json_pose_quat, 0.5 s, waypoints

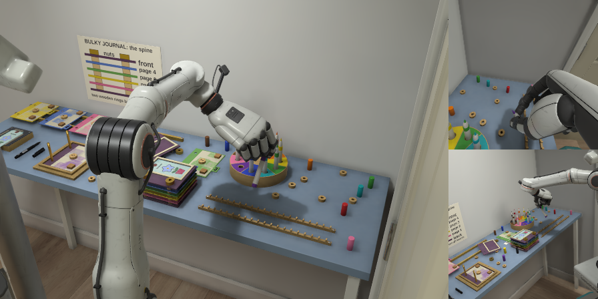R 595 159 164, 40 -5 -92, 13 -99 11, 0, tips 30 53 178, 31 80 176, 8 57 91, -14 53 84, -30 53 77. Base. Camera -168 -559 811, 56 65 -52, 75 -66 0
{"arm": {"position": [0.595, 0.159, 0.164], "rotation": [0.040, 0.976, 0.073, 0.202], "gripper": 0.000, "thumb": [0.030, 0.053, 0.178], "index": [0.031, 0.080, 0.176], "middle": [0.008, 0.057, 0.091], "ring": [-0.014, 0.053, 0.084], "little": [-0.030, 0.053, 0.077]}, "base": [0.000, 0.000, 0.000]}

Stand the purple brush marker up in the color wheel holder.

{"arm": {"position": [0.619, 0.258, 0.180], "rotation": [0.025, 0.905, -0.008, 0.425], "thumb": [0.031, 0.061, 0.176], "index": [0.030, 0.074, 0.173], "middle": [0.007, 0.057, 0.091], "ring": [-0.014, 0.053, 0.083], "little": [-0.030, 0.054, 0.077]}}
